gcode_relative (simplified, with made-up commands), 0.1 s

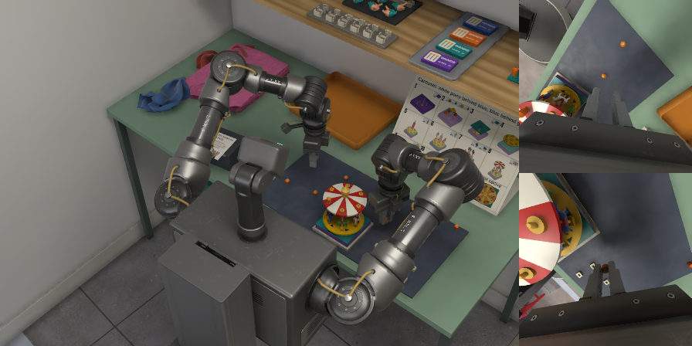R 516 -108 93, 0 0 -100, 90 -43 0, 13. L 543 166 158, 0 0 -100, 92 39 0, 22. Base. Camera -653 -635 1566, 53 46 -71, 61 -79 -5

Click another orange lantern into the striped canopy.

T1 G91 G1 X-8.2 Y12.6 Z19.6 A0.1 B-0.1 C1.7 S0.4
